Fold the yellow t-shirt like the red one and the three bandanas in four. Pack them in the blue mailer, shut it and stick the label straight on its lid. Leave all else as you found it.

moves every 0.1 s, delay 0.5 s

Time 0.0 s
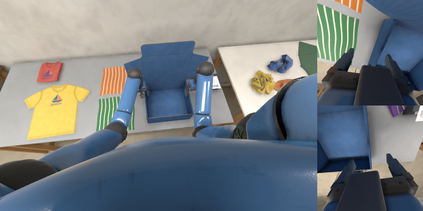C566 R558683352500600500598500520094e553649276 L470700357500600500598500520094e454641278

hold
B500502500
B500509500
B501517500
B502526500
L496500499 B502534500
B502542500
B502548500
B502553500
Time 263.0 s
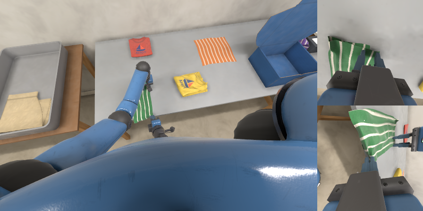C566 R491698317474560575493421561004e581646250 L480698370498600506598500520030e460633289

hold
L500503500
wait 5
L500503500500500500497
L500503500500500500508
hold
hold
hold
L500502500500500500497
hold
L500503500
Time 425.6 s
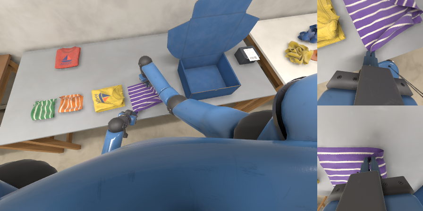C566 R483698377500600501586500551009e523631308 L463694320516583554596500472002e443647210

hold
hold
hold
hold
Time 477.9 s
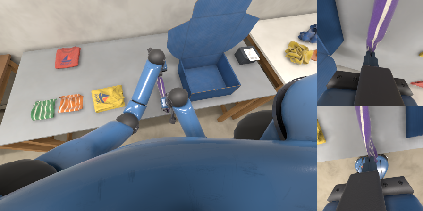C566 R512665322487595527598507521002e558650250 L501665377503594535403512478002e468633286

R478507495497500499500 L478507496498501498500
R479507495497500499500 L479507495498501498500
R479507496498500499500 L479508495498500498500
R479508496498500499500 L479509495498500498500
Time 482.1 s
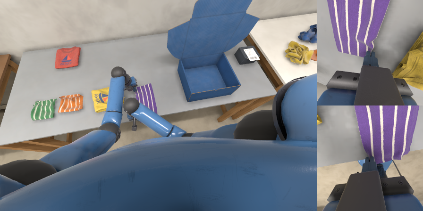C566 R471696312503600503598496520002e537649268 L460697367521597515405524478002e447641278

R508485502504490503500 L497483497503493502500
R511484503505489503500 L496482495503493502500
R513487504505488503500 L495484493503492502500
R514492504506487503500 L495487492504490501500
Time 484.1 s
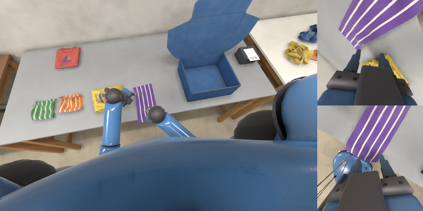C566 R491686316486593533561482578055e563650250 L457682342509590542442539429055e446651239

R503502498508489494500 L508504481504488494500
R503503498509489494500 L509506481505489493500
R502505498509489495500 L510508482505489493500
R501506498508489495500 L511509483505489494500
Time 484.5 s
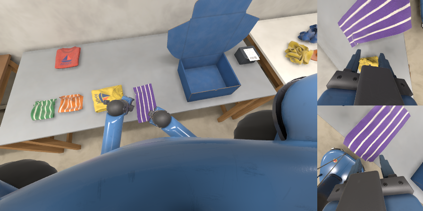C566 R494686316481589541542470586055e569648246 L458681331504587549463547420055e445650226

R502506498508489494500 L512510483505489494500
R502507498509489494500 L513511484504489493500
R501507498508490495500 L513511486504489493500
R501507499507491495500 L512511487504490494500
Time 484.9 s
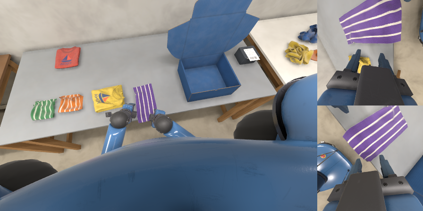C566 R496687315480585549524456587055e575647244 L462683322503583556483555419055e440648213

R501506499506493496500 L511509489503492495500
R500504498504494497500 L509508492502493496500
R500502499503496498500 L506505495501495498500
R500502500502498499500 L503503497501498499500
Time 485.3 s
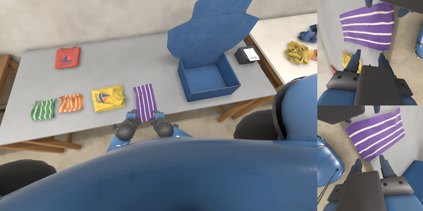C566 R496690314478580556505443582055e580645244 L467687315501579562502562421055e432645207

hold
hold
hold
R500502500 L501503500
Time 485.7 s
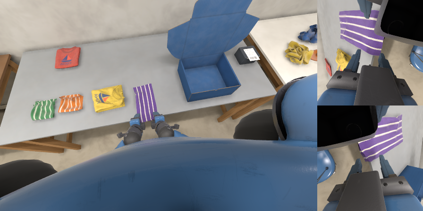C566 R496692314476576560491436577055e583644244 L472691310498575566517565426055e424644208

R499506501501500500500 L501507500501500500500
R499510501502500500500 L500511501502500500500
R498512502503500501500 L499513500502499500500
R498512504504500501500 L500514501503499501500
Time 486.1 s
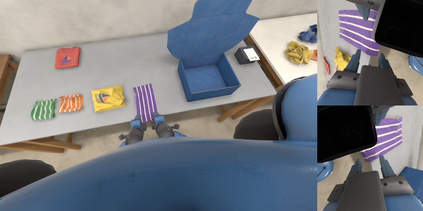C566 R496693314476575561489435575055e583644244 L473692309498575566519566427055e423643209

R498512506505500501500 L500513502505500501500
R497510509507500502500 L499509507507500501500
R497507512508500502500 L498505511509500502500
R498499511508501502500 L498498511508500502500
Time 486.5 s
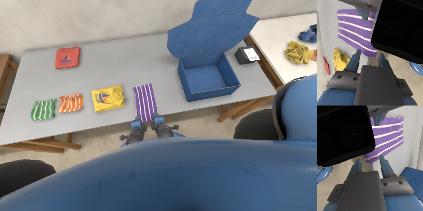C566 R496696314476574563489434574055e583644245 L473696310497573568519567428055e423643209

R499492508506501501500 L498493507506500501500
R500491502 L499493502504499500500
R501493497501500500500 L500495497
L500497497
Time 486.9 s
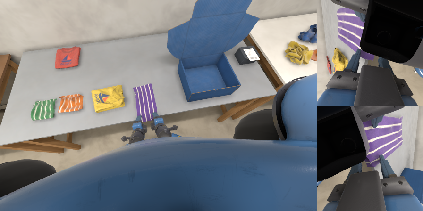C566 R495701317474567569491427568055e582645246 L472701312496567574519573435055e422644210

hold
hold
R500500500500500500497 L500500500500500500497
L500500500500500500496
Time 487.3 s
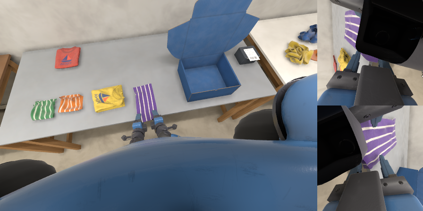C566 R495698320474562574493422562055e582645246 L472699314494561579518579441055e422644211

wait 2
R500499500500500500497 L500499500500500500497
hold
R500500500500500500497 L500500500500500500497
hold
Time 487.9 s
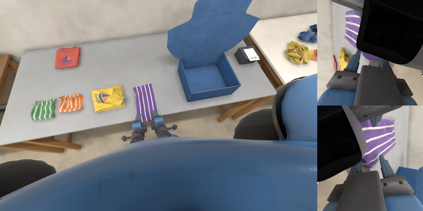C566 R495698319474562574493422562052e582645246 L472698314494561579518579441051e421644211

R500500500500500500497 L500500500500500500497
hold
R500500500500500500497 L500500500500500500497
hold
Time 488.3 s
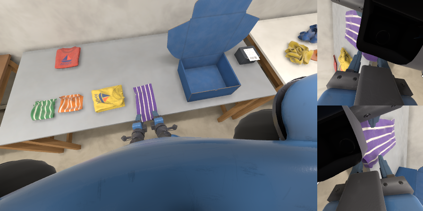C566 R495698319474562574493422562046e582645246 L472698314494561579518579441045e421644211

R500499500500500500497 L500499500500500500497
hold
R500500500500500500497 L500500500500500500497
hold
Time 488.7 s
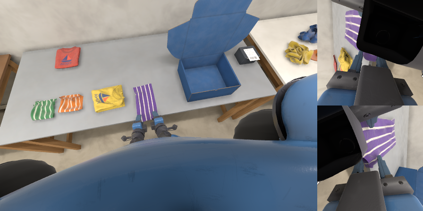C566 R495698319474562574493422562043e582645246 L472698314494561579518579441042e421644211

R500500500500500500497 L500500500500500500497
hold
R500500500500500500497 L500500500500500500497
hold
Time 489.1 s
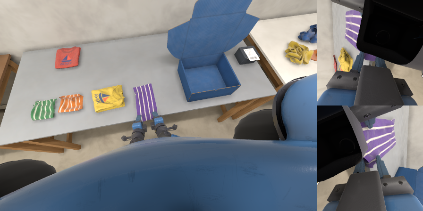C566 R495698319474562574493422562034e582645246 L472698314494561579518579441033e421644211

R500500500500500500497 L500499500500500500497
hold
R500499500500500500497 L500500500500500500497
hold
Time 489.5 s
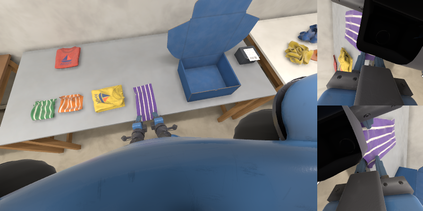C566 R495698319474562574493422562028e582645246 L472698314494561579518579441027e422644211

R500499501500500500497 L500500500500500500497
hold
R500499502501500500497 L500500500500500500497
hold
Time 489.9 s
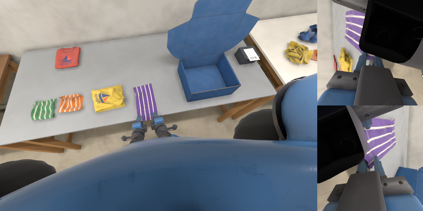C566 R495698319474562574493422562025e582645246 L472698314494561579518579441024e421644211

R500498502501500500497 L500500501500500500497
hold
R499498503501500500497 L500500500500500500497
L500500500
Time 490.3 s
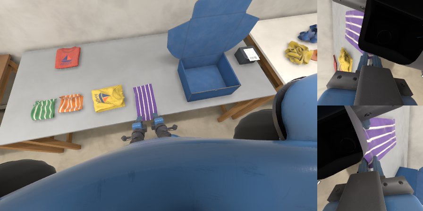C566 R495698319474562574493423563020e582645246 L472698314494561579518579441018e422644211

R499498503
hold
hold
hold
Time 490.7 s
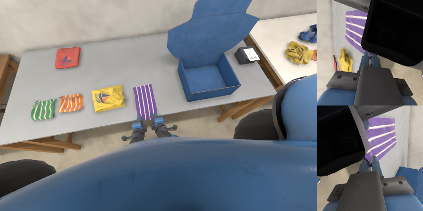C566 R495698319474562574493423563014e583645246 L472698314494561579518579441011e422644211

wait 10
L501500502
hold
hold
hold
hold
R499497503501500500496 L500499501500500500497
R499496503 L500498501500500500505
